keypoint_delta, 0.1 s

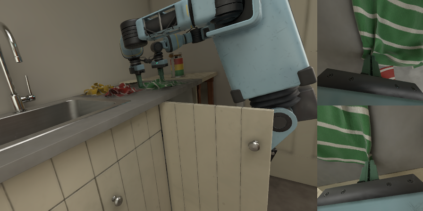R 9 122 1202, 7 99 9, -82 0 57, 3. L -129 134 1021, 6 100 5, 52 1 -85, 2. Base. Camera 1064, -3 26 96, 99 12 0

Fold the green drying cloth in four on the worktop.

R500492499497501502505501497 L501484498500500505504500498 B500500500
